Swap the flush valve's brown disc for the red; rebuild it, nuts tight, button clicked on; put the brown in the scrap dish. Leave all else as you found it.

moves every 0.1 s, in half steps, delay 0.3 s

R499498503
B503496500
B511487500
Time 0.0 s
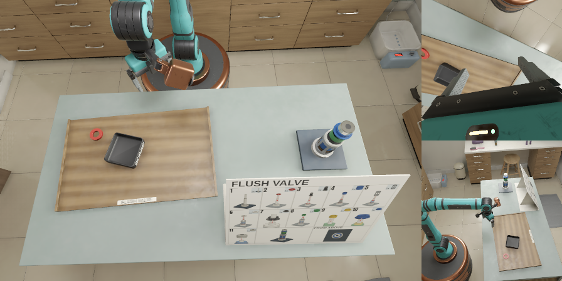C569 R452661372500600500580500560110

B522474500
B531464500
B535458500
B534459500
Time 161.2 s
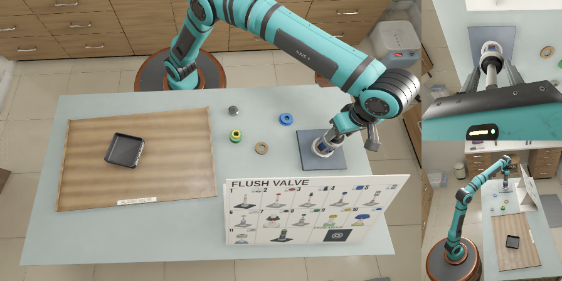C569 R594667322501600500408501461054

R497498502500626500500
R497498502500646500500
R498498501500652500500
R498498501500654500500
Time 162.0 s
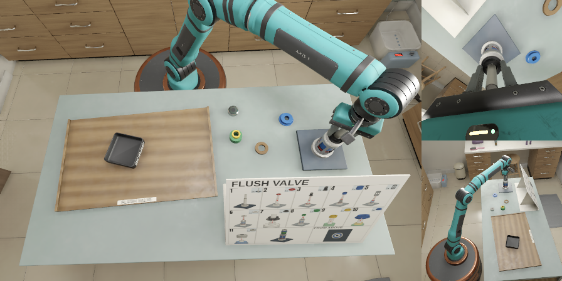C569 R594667322500600500421500562037

R498498501500654500500
R500498500499654498500
R500498500499656498500
R500498500499648498500
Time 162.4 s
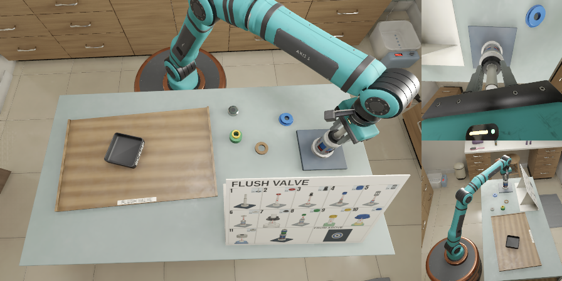C569 R593667322500600500492500600037

R499498498499610498500
R499496498499564498500
hold
hold
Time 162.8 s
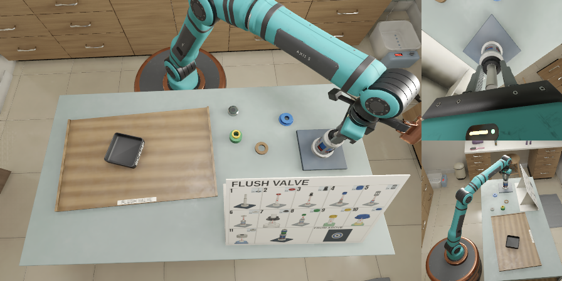C569 R593667322499600500565500576037

hold
hold
R499496498499454498517
R499496498499408498500
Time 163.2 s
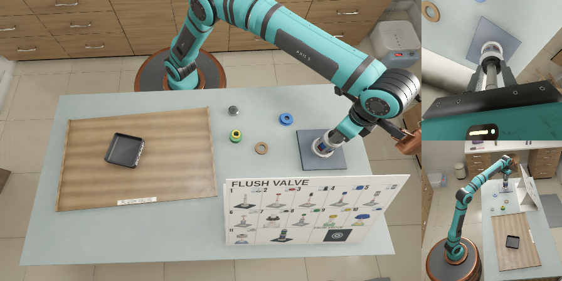C569 R594667322499600500573500568037

R498498501499368498500
R497498502500352500500
R497496502500346500500
R498496501500344500500
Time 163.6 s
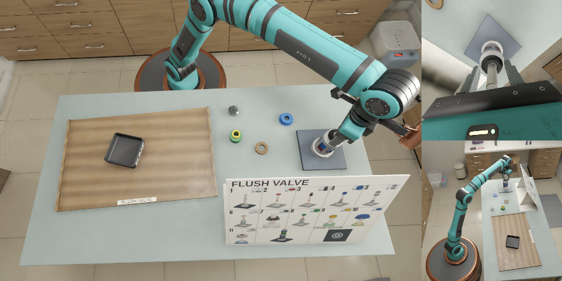C569 R594667322500600500545500589054

R498496501502344499500
R498498501502344499500
R498498501501346502500
R498498501501346502500
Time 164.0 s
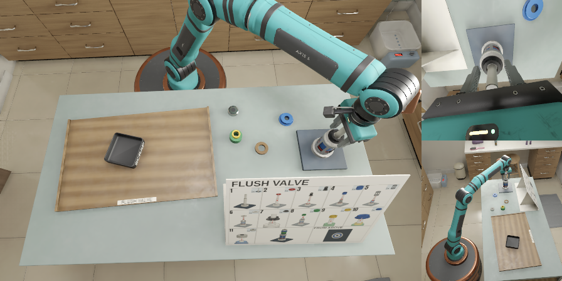C569 R594667322500600499465501594054

R498498501501346502500
R498498501501346502500
R498498501500344500500
R498496501500352500500
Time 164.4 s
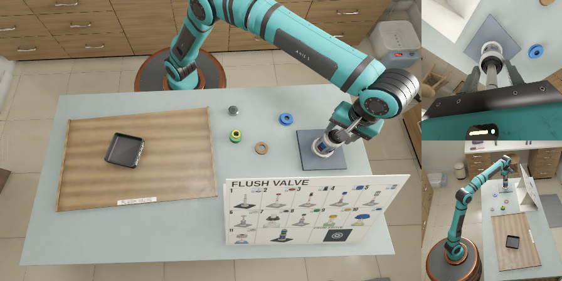C569 R594667322500600500407500538054

R497496502500390500500
R497496502500444500472
R498498501498520501500
R498498501498584501500
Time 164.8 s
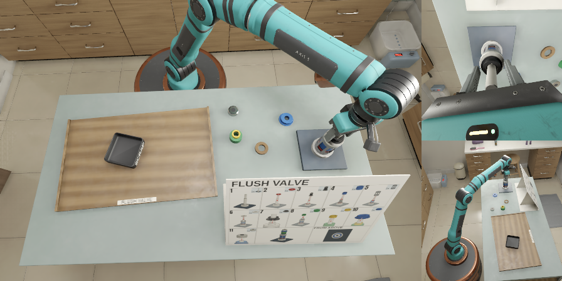C569 R594667322501600500408501461054

R497498499500626500500
R498498501500646500500
R497498499500652500500
R497498499500656500500
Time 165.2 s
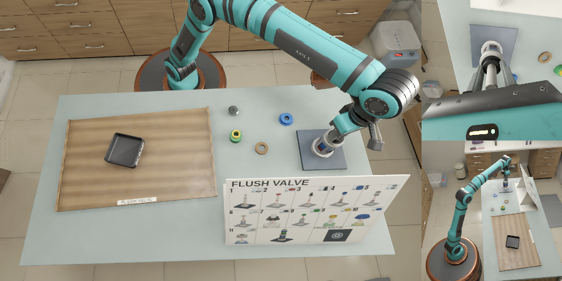C569 R594667322501600500401501485036

R497498499500656500500
R497498499500656500500
R498498501500654500500
R498498501500654500500
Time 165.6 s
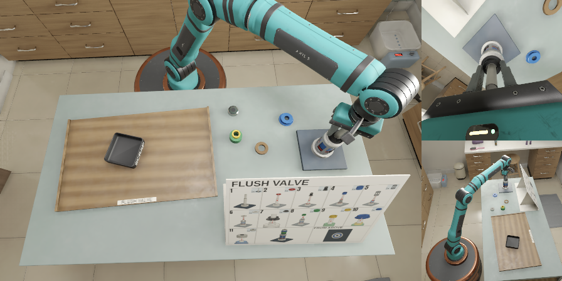C569 R594667322500600500421500562036

R497498499500654500500
R497498499500656500500
R497498499499656498500
R497498499499648498500
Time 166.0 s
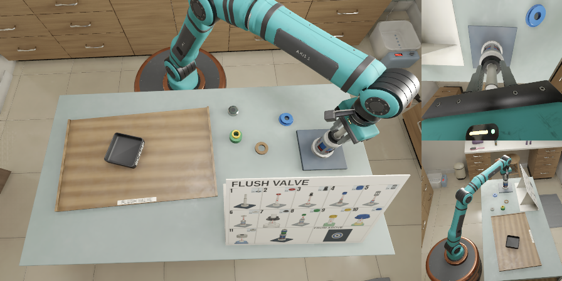C569 R594667322500600500492500600036

R497498499499608498500
R497498499499564498500
hold
hold
